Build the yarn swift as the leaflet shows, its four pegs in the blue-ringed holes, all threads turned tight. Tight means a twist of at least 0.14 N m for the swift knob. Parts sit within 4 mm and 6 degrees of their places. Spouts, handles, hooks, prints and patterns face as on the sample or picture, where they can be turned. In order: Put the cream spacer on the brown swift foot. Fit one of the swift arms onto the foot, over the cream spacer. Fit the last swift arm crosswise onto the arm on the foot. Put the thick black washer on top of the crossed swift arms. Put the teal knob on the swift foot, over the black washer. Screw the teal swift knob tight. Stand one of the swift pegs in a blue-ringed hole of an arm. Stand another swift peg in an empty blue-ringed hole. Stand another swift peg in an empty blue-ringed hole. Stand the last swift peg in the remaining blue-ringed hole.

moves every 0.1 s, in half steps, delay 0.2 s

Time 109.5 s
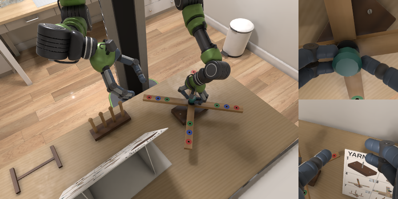C554 R486610340569557455445500416047t500467646i512531646m488532647e427610430 L545698391500600499421501561027t500523629i512480630m488479630e539604456

L502496500500642500500
L502496500500642498500
L502496498500644498500
L502498498499644496500
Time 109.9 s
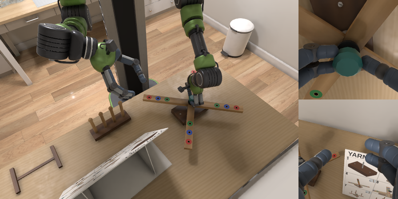C554 R487611340569558455445500416047t500467646i512531646m488532647e427610430 L545698391498600499490501600027t500523629i512480630m488479630e535599449

L500498498499644496500
L500496498497638496500
L500496498500618498500
L500496498500594498500
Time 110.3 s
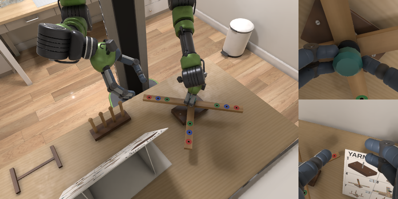C554 R487610340569557455445500416047t500467646i512531646m488532647e427610430 L545698391499600500566501575027t500523629i512480630m488479630e529606457

L500496498500566498500
L500496498498544498500
L500496498498524498500
L499496496498512498500
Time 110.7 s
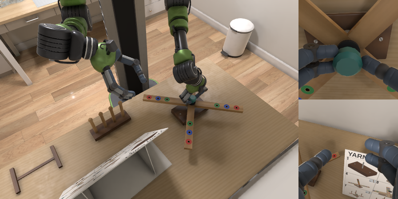C554 R487611340569558455445500416047t500467646i512531646m488532647e427610430 L545698391499600501592501539027t500523629i512480630m488479630e526610465

hold
hold
hold
L500498502500500500500
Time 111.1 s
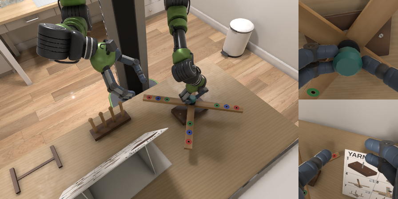C554 R487611340569558455445500416047t500467646i512531646m488532647e427610430 L546698391499600501594501534027t500523629i512480630m488479630e526611466

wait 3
L498498500t500493497i500506497m500505498
L498498498498502498500t500499500i500501500m500501500
Lt500501500i500499500m500499500
Lt500502500i500497500m500497500
L500498498498498500500t500503500i500496500m500496500
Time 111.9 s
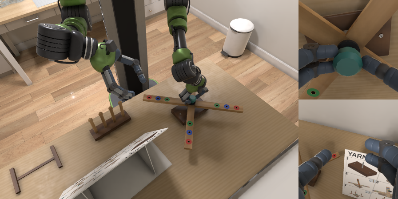C554 R487610340569557455445500416047t500467646i512531646m488532647e427610430 L545697391499600501594500534028t500524629i512479630m488479630e526611466

L500500500500494500500t500504500i500493500m500495500
L500500502500482500500t500504500m500496500
L500500502500466500500t500502500
L500498502500434500500i500499500
